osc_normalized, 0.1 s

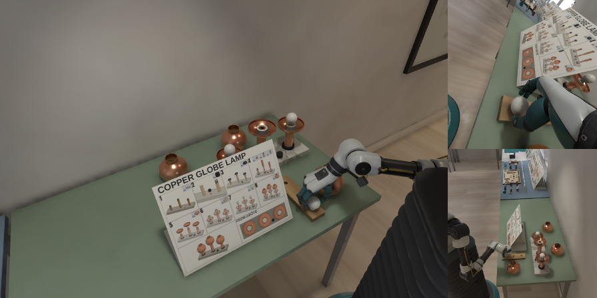R 333 -240 60, 0 1 -100, 92 38 0, 49, tips 15 15 124, 23 79 126, 7 79 125, -10 40 66, -21 39 60. Base. Camera 467 458 857, 19 -75 -64, -98 -21 -5

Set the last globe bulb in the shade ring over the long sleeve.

[0.000, 0.000, 0.000, 0.000, 0.000, 0.000, 0.14, 0.000, 0.010, 0.000, 0.000, -0.014, 0.000, 0.000, -0.012, 0.000, 0.000, 0.000, 0.000, 0.000, 0.000, 0.000, 0.000, 0.000, 0.000]
